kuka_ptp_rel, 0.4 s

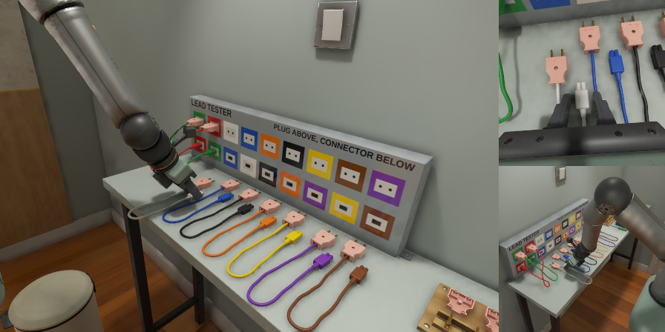R joints -40 45 -41 129 -44 -26 64, 540 24 19, 53 -1 -85, -3 -100 0, 34. Torso joints 531. Camera 155 -543 403, 66 63 -41, 70 -71 4

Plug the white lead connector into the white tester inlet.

PTP_REL {A1 -0.30, A2 -0.04, A3 -0.10, A4 0.03, A5 0.28, A6 0.21, A7 -0.03}
GRIP(0.5)
